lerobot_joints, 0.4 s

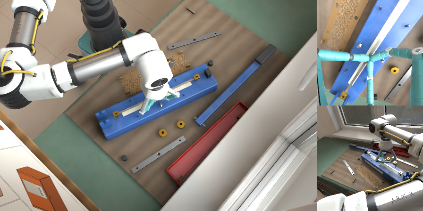R joints 107 63 -94 118 103 -92 84, 520 -277 67, -11 6 -99, 87 -47 -13, 0, tips 0 -9 166, 5 2 166, -4 2 167. Torso joints 239. Base. Camera 818 -594 1136, -24 27 -93, 82 57 -5
{"j1.pos": 107.1, "j2.pos": 62.5, "j3.pos": -94.0, "j4.pos": 118.2, "j5.pos": 102.5, "j6.pos": -92.2, "j7.pos": 84.5, "grip.pos": 0, "thumb_x.pos": 0.0, "thumb_y.pos": -8.5, "thumb_z.pos": 165.9, "index_x.pos": 5.0, "index_y.pos": 2.5, "index_z.pos": 166.4, "middle_x.pos": -4.4, "middle_y.pos": 2.4, "middle_z.pos": 166.8, "t1.pos": 238.7, "forward.pos": 0.0, "left.pos": 0.0, "turn_left.pos": 0.0}

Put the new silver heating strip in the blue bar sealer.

{"j1.pos": 106.7, "j2.pos": 63.0, "j3.pos": -94.3, "j4.pos": 119.2, "j5.pos": 101.0, "j6.pos": -91.3, "j7.pos": 84.8, "grip.pos": 0, "thumb_x.pos": 0.0, "thumb_y.pos": -6.3, "thumb_z.pos": 164.8, "index_x.pos": 1.3, "index_y.pos": 1.1, "index_z.pos": 164.6, "middle_x.pos": 0.0, "middle_y.pos": 0.0, "middle_z.pos": 164.1, "t1.pos": 238.7, "forward.pos": 0.0, "left.pos": 0.0, "turn_left.pos": 0.0}
